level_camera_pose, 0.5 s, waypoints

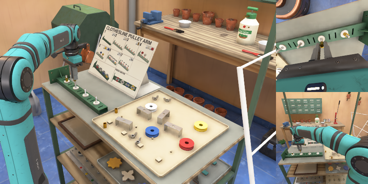R -310 575 1162, 0 100 0, -66 0 75, 13. Camera 667, 1 49 87, 100 -2 0
R422644540500600500434500575013

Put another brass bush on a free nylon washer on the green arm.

R423645540500600500434500575000
